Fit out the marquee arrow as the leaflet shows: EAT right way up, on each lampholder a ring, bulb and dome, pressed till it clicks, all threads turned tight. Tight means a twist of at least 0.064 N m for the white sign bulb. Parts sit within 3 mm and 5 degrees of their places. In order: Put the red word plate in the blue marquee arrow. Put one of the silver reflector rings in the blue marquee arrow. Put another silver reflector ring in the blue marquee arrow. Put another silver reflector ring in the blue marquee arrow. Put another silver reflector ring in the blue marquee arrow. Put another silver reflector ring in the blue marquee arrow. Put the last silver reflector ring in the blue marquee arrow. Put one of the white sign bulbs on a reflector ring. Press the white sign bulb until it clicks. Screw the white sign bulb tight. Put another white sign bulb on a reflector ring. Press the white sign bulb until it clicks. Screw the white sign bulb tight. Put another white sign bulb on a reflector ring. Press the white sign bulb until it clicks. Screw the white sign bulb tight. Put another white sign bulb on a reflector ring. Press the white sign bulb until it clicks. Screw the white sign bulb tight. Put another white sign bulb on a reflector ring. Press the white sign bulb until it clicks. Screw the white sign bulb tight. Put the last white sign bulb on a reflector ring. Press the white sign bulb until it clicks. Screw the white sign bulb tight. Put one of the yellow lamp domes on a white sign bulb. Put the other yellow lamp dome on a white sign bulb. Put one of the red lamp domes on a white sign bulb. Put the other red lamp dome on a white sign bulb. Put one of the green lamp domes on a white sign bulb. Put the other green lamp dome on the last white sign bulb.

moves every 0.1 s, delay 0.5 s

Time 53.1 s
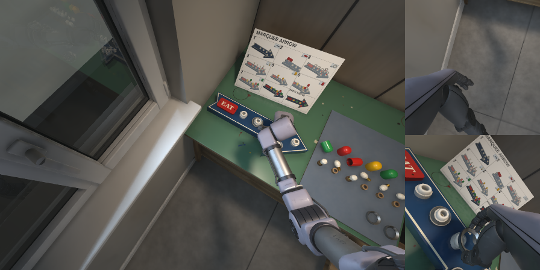C569 R584707345518598494530500595047t514515624i523577626m505578626r488542556l472539551e574648244 L459767142530561427520421442096t515512623i526395624m505394625r484394622l460398603e465640153

R500503500
R499506500t504527494r500501500l500501499
R498509500
R498510499
R499509499
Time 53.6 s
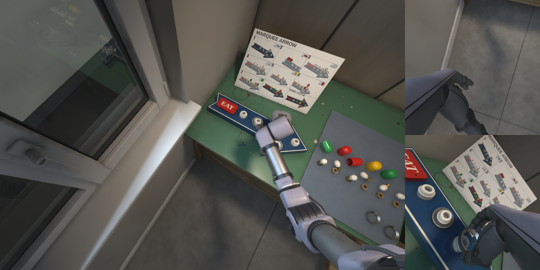C569 R584709346518598495529500596047t514515624i523577626m505578626r488542556l472539551e573648245 L459767142531561427520421443096t515512623i526395624m505394625r484394622l460398603e465640153

R499507500
R501504500
R503502500501500502500
R505501499502500508500
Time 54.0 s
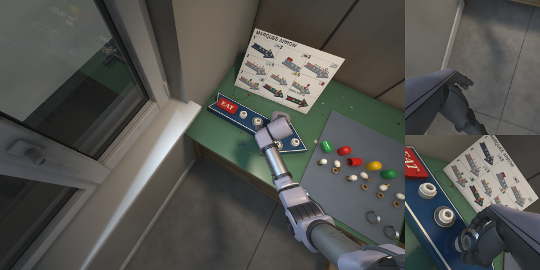C569 R583711346519598495529500596047t515515624i523577626m505578626r488543555l472540551e572648245 L459767142531561427520421443096t515512623i526395624m505394625r484394622l460398603e465640153

R505502498504500514500
R504503499504500513500
R502505499503500508500t502521496i499489498m500490497
R500506500501500504500t500507499i500496499m500496499
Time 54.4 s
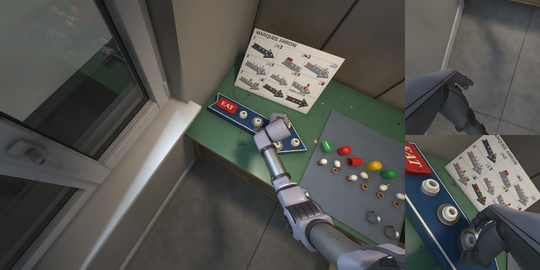C569 R583714346518598495529500596047t515515624i523577626m505578626r488543556l472540550e571648246 L459767142531561427520421443096t515512623i526395624m505394625r484394622l460398603e465640153

R499507499t500499500i500501500m500501500
R499504500
Ri500501500m500501500
Rt500499500i500501500m500501500
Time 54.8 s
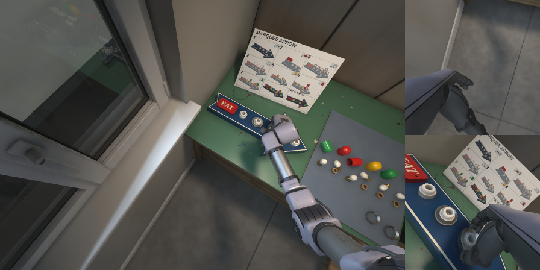C569 R584715345503600499529500596047t516515624i523577626m505578626r488543556l472540550e577647243 L460767142531561427520421443096t515512623i526395624m505394625r484394622l460398603e465640153

Rt500498500i500503500m500503500
Rt500494500i501506500m500507500r500499503l500499503
Rt500493500i501507500m500507500r500497506l501498505
Rt500495500r500497506l501498506
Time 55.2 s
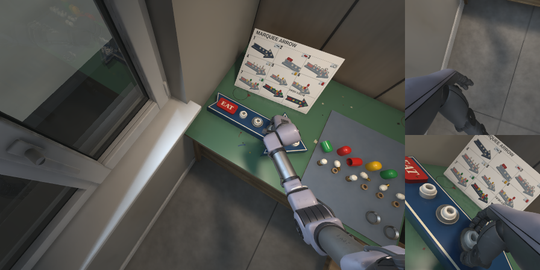C569 R584718345500600500529500596051t515513624i523579625m505579626r488543556l472540550e578647243 L459767142531561427520421443096t515512623i526395624m505394625r484394622l460398603e465640153

R501499500t500498500r500498506l500499505
R501492497r500500505l500499504
R503484493500501500500
R507481481500502500500r500500502
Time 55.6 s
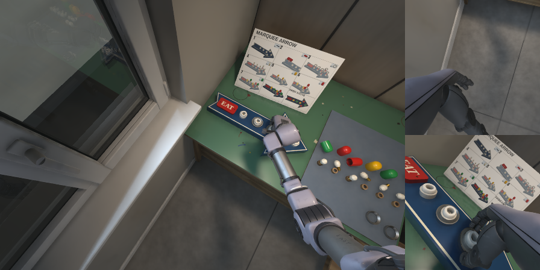C569 R584718345500600500529500596057t515510624i524582626m505583626r488543556l472540551e578647243 L459767142531561427520421443096t515512623i526395624m505394625r484394622l460398603e465640153

R512482469500503500500i500501500
R516487457500504500500
R519492450500505500500
R520497447500505500500
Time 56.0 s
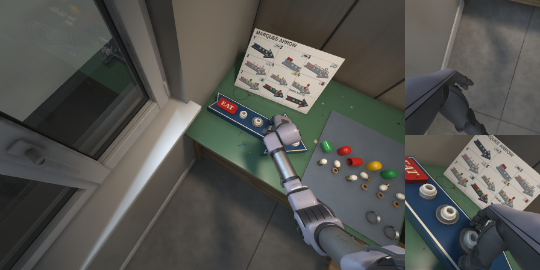C569 R584716345500600500529500596066t515506624i524587625m505587626r489540564l473538558e578647243 L459767142531561427520421442096t515512623i526395624m505394625r484394622l460398603e465640153

R520500447499505500500
R520501447499505500500
R519502448500505500500
R520504447500505500500
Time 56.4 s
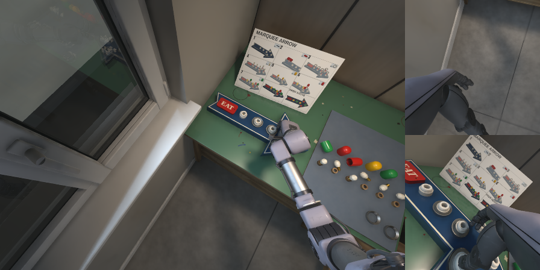C569 R589709333500600500534500594067t515506624i524588625m505588626r489540566l473537559e587646229 L459767142531561427520421443096t515512623i526395624m505394625r484394622l460398603e465640153

R520506447500505500500
R520508448499505500500
R519510448499505500500
R518512451500505500500
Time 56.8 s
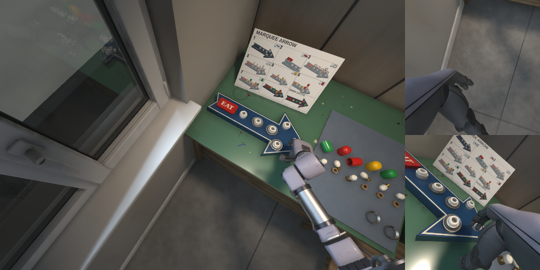C569 R597708310500600500541500591067t515506624i524588625m505588626r489540566l473537559e600640209 L459766142531561427520421443096t515512623i526395624m505394625r484394622l460398603e465640154

R515513457500504501500
R511512469500503501500
R507509482
R503506493
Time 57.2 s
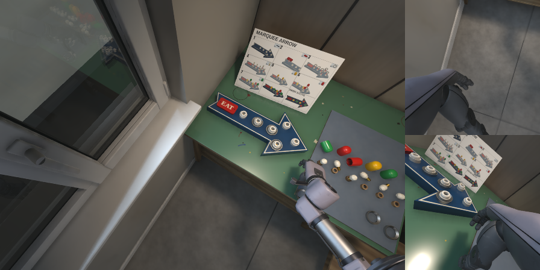C569 R606710287500600500548500588067t515506624i524588625m505588626r489540566l473537559e610628193 L459767142531561427520421443096t515512623i526395624m505394625r484394622l460398603e465640153

hold
R500501501
R500501500
hold
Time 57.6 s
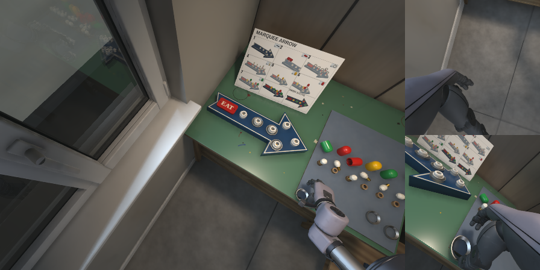C569 R612715269500600500553500585067t515506624i524588625m505588626r489540566l473537559e613619183 L460766142531561427520421443096t515512623i526395624m505394625r484394622l460398603e465640154

hold
hold
R499505501
R497511502
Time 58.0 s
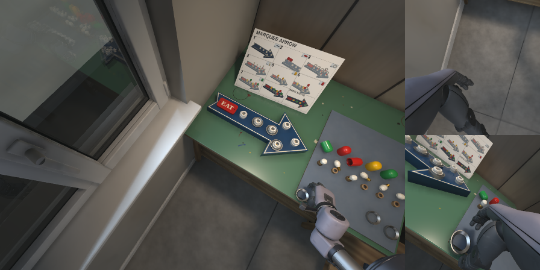C569 R613717267500600500553500585067t515506624i524588625m505588626r489540566l473537559e613619183 L459767142531561427520421443096t515512623i526395624m505394625r484394622l460398603e465640153

R495515503
R495517503500500499500t500502500i500499500m500498500
R497514502t500505500i500495500m500495500
R498508501t500508500i499492500m500491500
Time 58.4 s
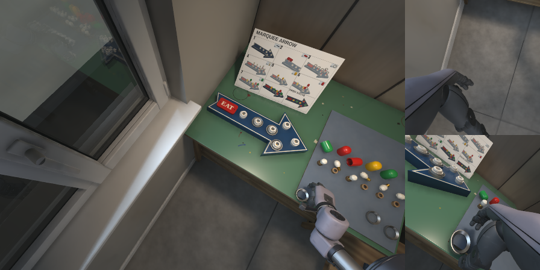C569 R613717267500600500553500585067t515506624i524588625m505588626r489540566l473537559e612619183 L460767142531561427520421443096t515512623i526395624m505394625r484394622l460398603e465640153

R500504501t500510500i499490500m500490500
Rt500511500i499489500m500489500
Rt500498500i499489500m500499500
Rt501508499i500497499m500496498r500500499
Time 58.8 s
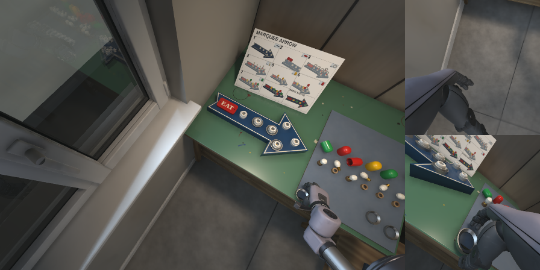C569 R611724268501600500553500585065t515506624i524587625m505587626r489540566l473537559e607625184 L459767142531561427520421442096t515512623i526395624m505394625r484394622l460398603e465640153

Rt501520497i500495499m500492497r500500497l500500498
Rt502530494i500493498m500489496
R499498500t502527495i499490498r500500497l500500497
R496491502t502527495i499486498m500485497r500500497
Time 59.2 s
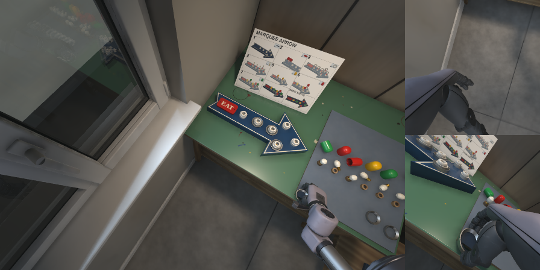C569 R611725269501600500553499585050t515513625i523577626m505578626r489540566l473537559e605626185 L460767142531561427520421443096t515512623i526395624m505394625r484394622l460398603e465640153

R491484505l500500498
R479484514499498499500r500500497l500500498
R466488523499497498500
R456491530499497498500r500501497l500501498
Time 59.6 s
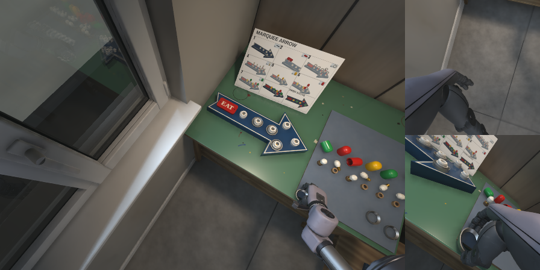C569 R611725268501600500553500585048t515515624i523578625m505578625r489540563l473537557e605626185 L459767142531561427520421443096t515512623i526395624m505394625r484394622l460398603e465640153

R455493532498497498500
R456493535498496498500
R458493537499495497500t503528494m500486496r500501498l500501498
R461493540499496497500
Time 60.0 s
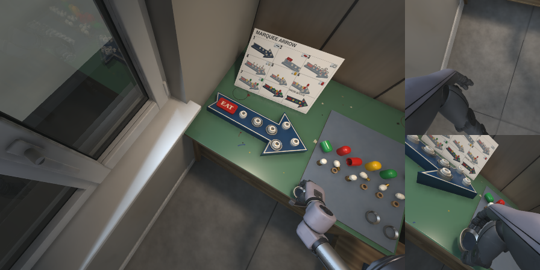C569 R605720272502600499552500586048t514514624i523577625m505577626r489540560l473537555e604627184 L460767142531561427520421443096t515512623i526395624m505394625r484394622l460398603e465640154

R464493542498496497500
R468492545499496498500
R471493548499496498500r500501500l500501499
R476494549499496497500
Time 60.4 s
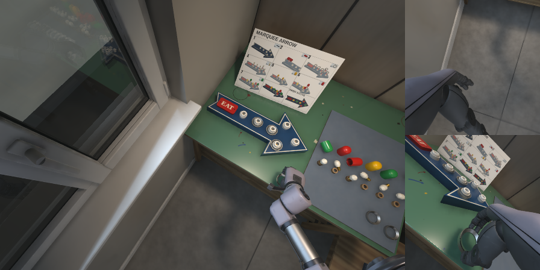C569 R586716287505600497547500588048t514514624i523577625m505577626r488541557l473538553e586639189 L459767142531561427520421443096t515512623i526395624m505394625r484394622l460398603e465640153

R479493551499496497500
R480493551499497498500
R481494553500497498500
R483495553500497498500
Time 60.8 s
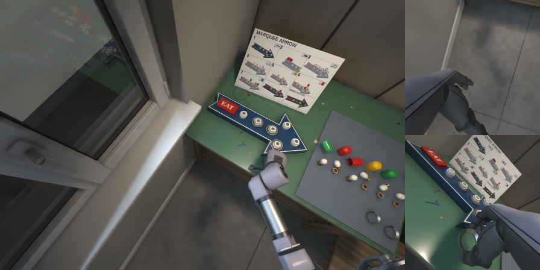C569 R571713305509599496542500591048t515514624i523577626m505577626r488542556l472539551e569648203 L459767142530561427520421442096t515512623i526395624m505394625r484394622l460398603e465640153

R483494554500497498500
R484494553500497498500
R484495553500497498500
R485496549500497499500
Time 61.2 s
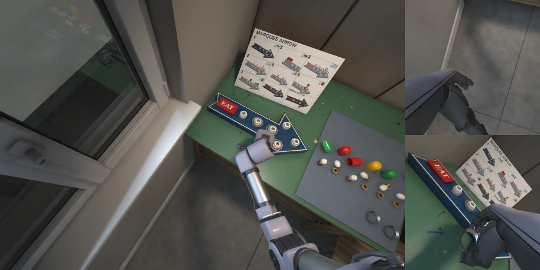C569 R562711327514599495537500593048t515514624i523577626m505577626r488543556l472540550e559651224 L459767142531561427520421442096t515512623i526395624m505394625r484394622l460398603e465640153

R486496544500498499500
R491500529500499499500
R495503516
R499504505500499500500
